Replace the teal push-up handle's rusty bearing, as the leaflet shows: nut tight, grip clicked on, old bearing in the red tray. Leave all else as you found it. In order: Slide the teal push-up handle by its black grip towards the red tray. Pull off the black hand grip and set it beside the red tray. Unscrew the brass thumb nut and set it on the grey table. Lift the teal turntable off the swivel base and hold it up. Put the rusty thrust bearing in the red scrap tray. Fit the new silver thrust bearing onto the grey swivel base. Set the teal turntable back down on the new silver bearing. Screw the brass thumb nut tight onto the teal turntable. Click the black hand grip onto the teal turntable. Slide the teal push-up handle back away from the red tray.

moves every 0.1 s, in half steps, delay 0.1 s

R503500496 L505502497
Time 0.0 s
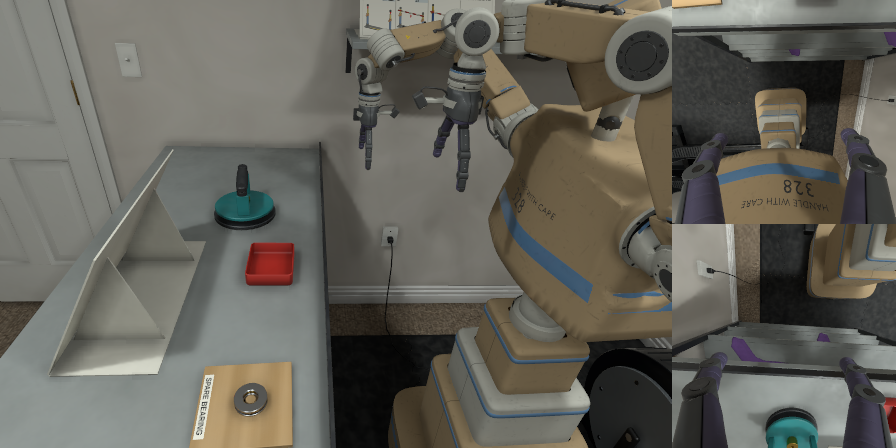C533 R524620530500600500508500400126t500426646i500574647e578541540 L556582430500600500492500600126t500575646i500426647e599522382

B504504500
R502502498 B512513500
B521523500
B527528500
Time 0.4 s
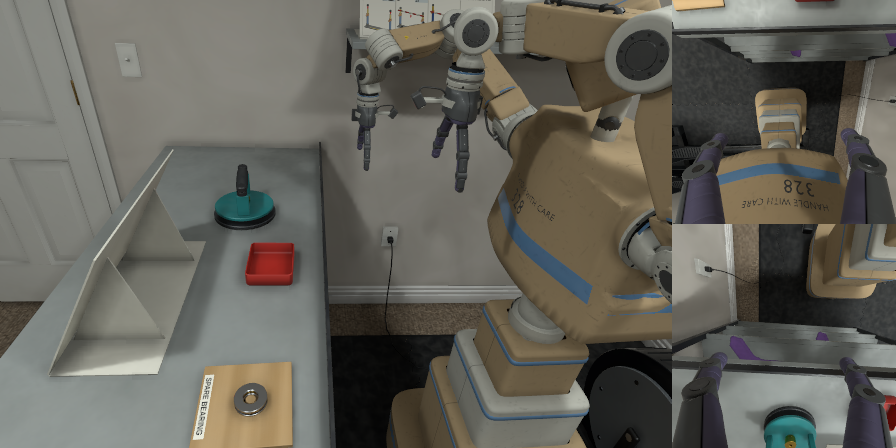C533 R522620527500600499508499400126t500426646i500574647e576541537 L554582427500600499492501600126t500575646i500426647e597522380

B525526500
B516517500
hold
hold
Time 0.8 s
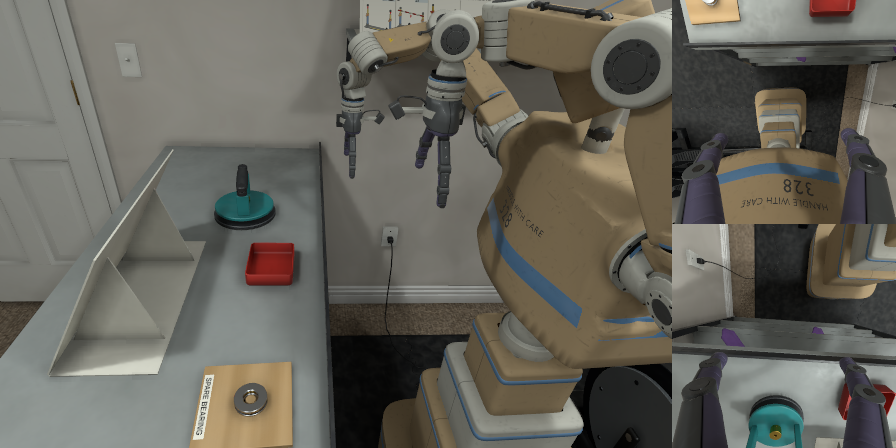C533 R513620516500600500508500400126t500426646i500574647e568541527 L545582416500600500492500600126t500575646i500426647e589522369

hold
hold
hold
hold
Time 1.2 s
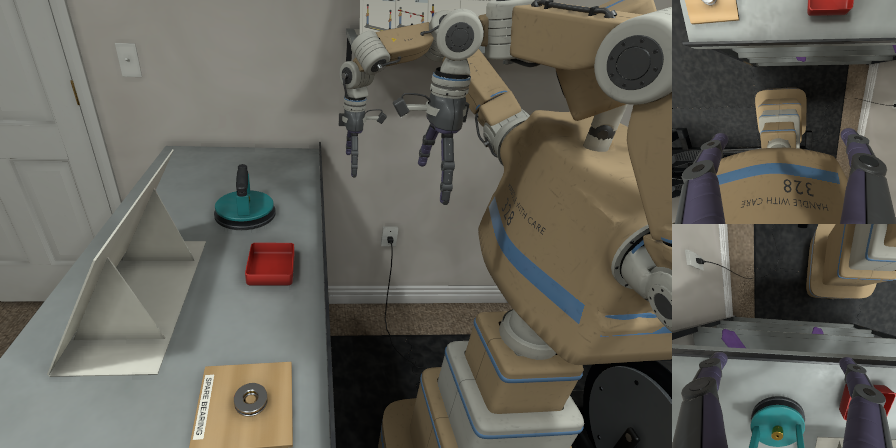C533 R514620517500600500508500400126t500426646i500574647e567541527 L546582417500600500492500600126t500575646i500426647e589522369

hold
hold
hold
hold
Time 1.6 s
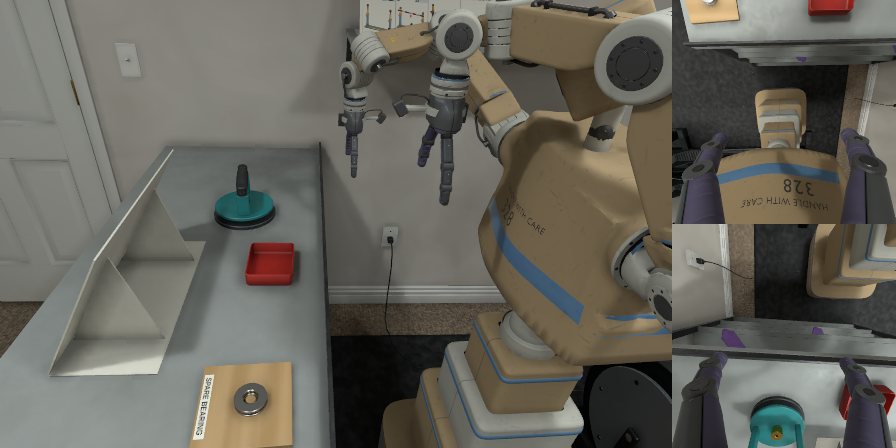C533 R514620517500600500508500400126t500426646i500574647e567541527 L546582417500600500492500600126t500575646i500426647e589522369

hold
R502500498
R504498503500502502500
R505494509497502506500
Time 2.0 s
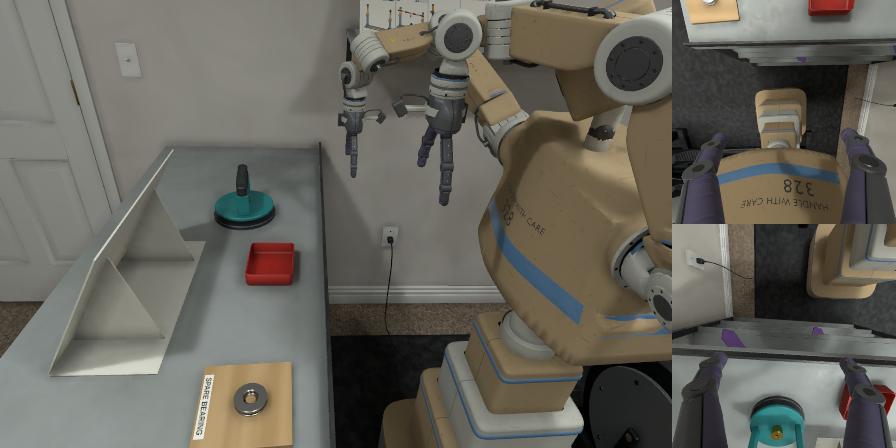C533 R514620517500600500507500400126t500426646i500574647e567541526 L545582417500600500492500600126t500575646i500426647e589522369

R504490515497502508500
R503486521494504509500e529490511
R504484523494506511500e534490514
R506482525492506515500e542494519
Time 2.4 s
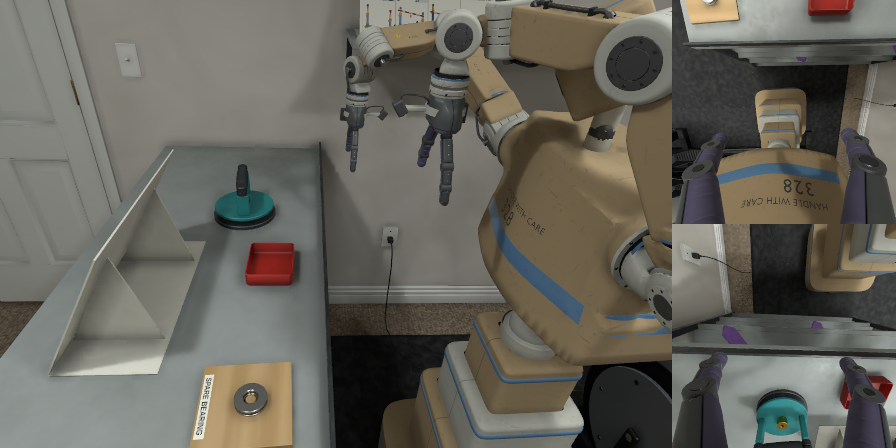C533 R514618521494600496505497400126t500426646i500574647e571541530 L546582417500600500492500600126t500575646i500426647e589522369

R506482527489506516500e547498524
R507484530487506518500e550504528
R507484530485506520500e556510531
R506488523482504521500e556516531
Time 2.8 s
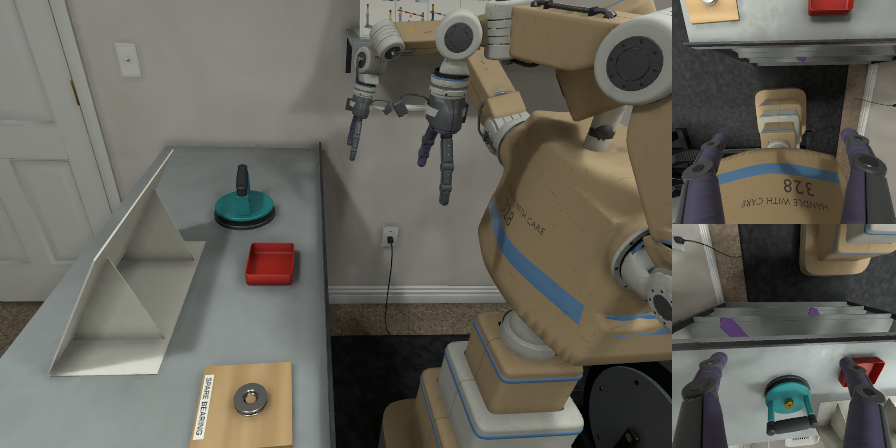C533 R514614527482598488502488401126t500426646i500574647e581542536 L546582417500600500492500600126t500575646i500426647e589522369

R505490517482504523500e556522531
R502492511480502525500e555532533
R500496502475500526500e551542533
R493498491473496528500
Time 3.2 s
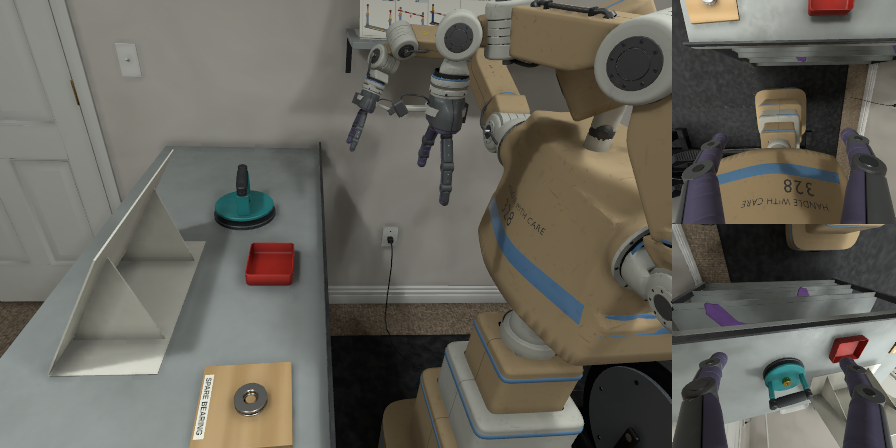C533 R514611530465590475503474403126t500426646i500574647e593548543 L546582417500600500492500600126t500575646i500426647e589522369

R487498478473494528500e536558530
R482498463471492530500e526562527
R478498450469490527500
R474498437468486525500
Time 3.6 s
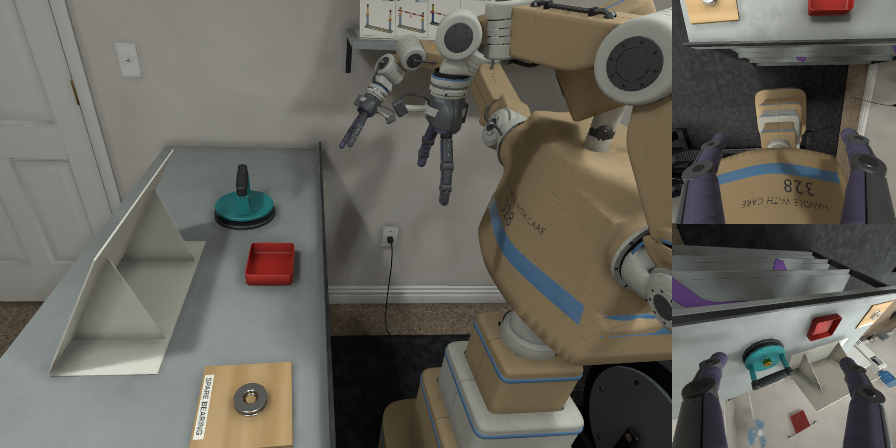C533 R510610524450574456514457411126t500426646i500574647e602561550 L545582417500600500492500600126t500575646i500426647e589522369

R470500424468486521500e479576515
R468502410471484518500e462580510
R467500389471480514500e443574503
R469496378476476508500e430562493
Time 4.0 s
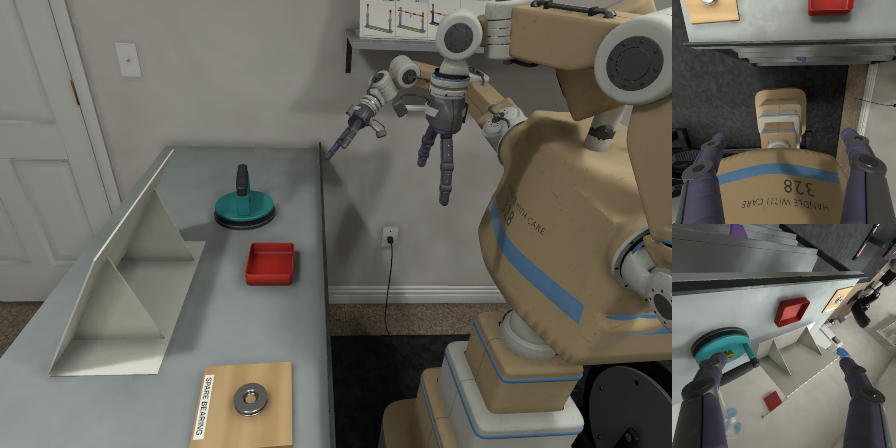C533 R502610504448553433533440427126t500426646i500574647e595580554 L545582417500600500492500600126t500575646i500426647e589522369

R475488366481474507500e419548485 L505502497
R480478359487470506500e411526475
R488472358495468507500e406504469
R496464360502468511500e406482465
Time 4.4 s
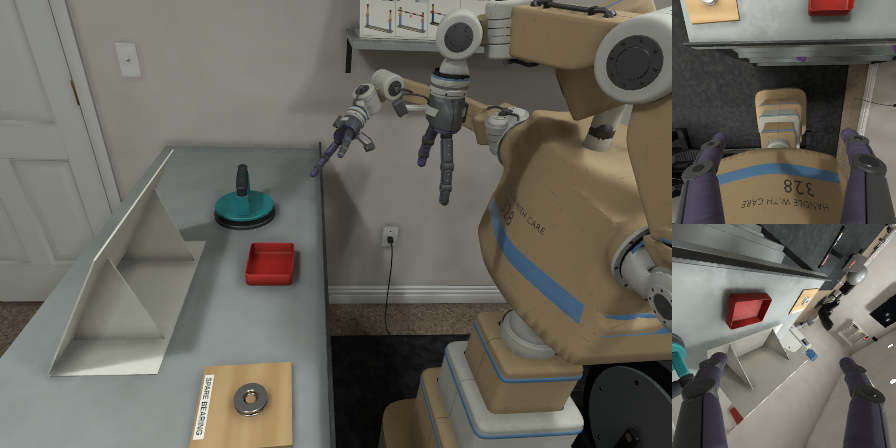C533 R497606479460544420547435440126t500426646i500574647e582587551 L546582417500600500492500600126t500575646i500426647e589522369

R508464365508470511500e415466460
R516466375515470510500e418452454
R520470390520472511500e429436450
R522474404524478514500e444428448
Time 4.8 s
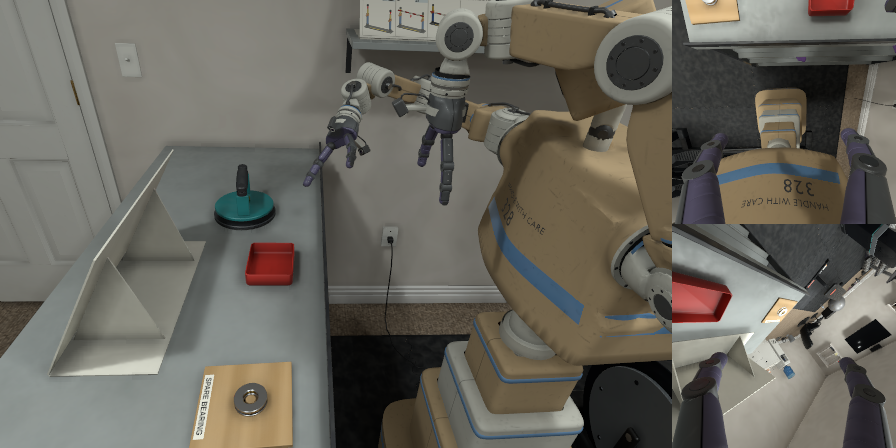C533 R499599449476550416566445449126t500426646i500574647e561578540 L546582417500600500492500600126t500575646i500426647e589522369

R521478418526480516500e458420449
R521482432528484517500e470416449
R517486446530488517500e480414448
R515490460530492517500e492416450
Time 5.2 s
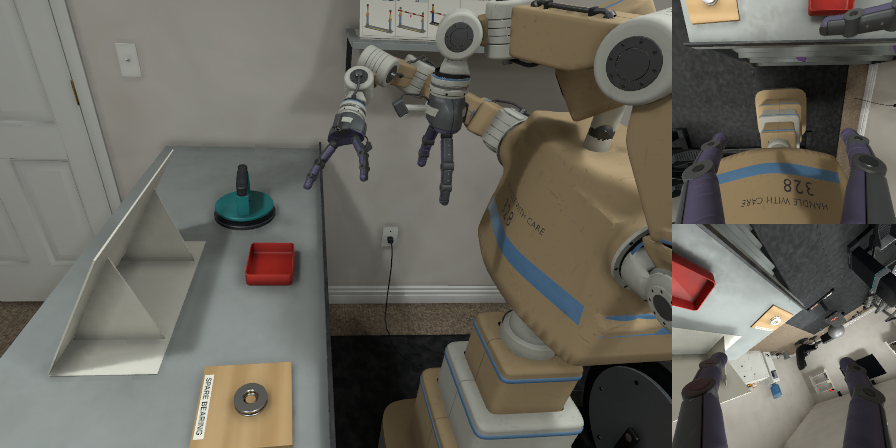C533 R502595437480561423576461448126t500426646i500574647e555567532 L546582417500600500492500600126t500575646i500426647e589522369

R510492473530494517500e501420454
R507492483528496517500e507424455
R502492490526500516500e513434459
R499492496522502516500e516440462
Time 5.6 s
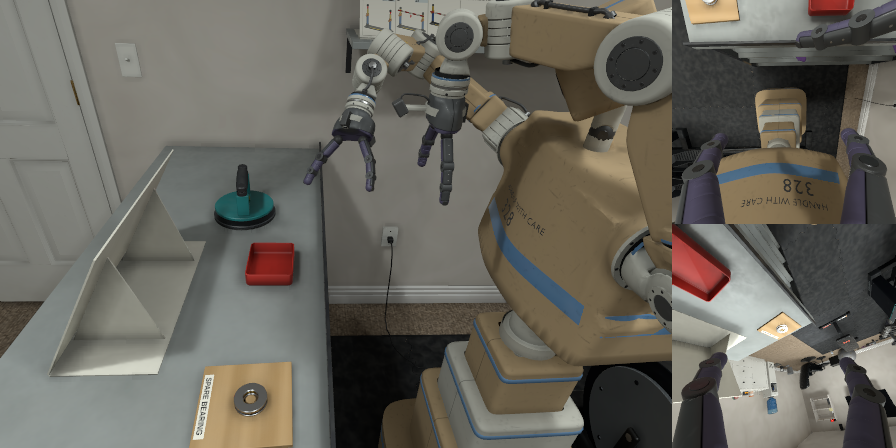C533 R503593432473574438582483445126t500426646i500574647e555548521 L546582417500600500492500600126t500575646i500426647e589522369

R498492500520502513500e517448468
R499492504516502511500e517456472
R499494504513502508500e516466478
R500496502509502508500
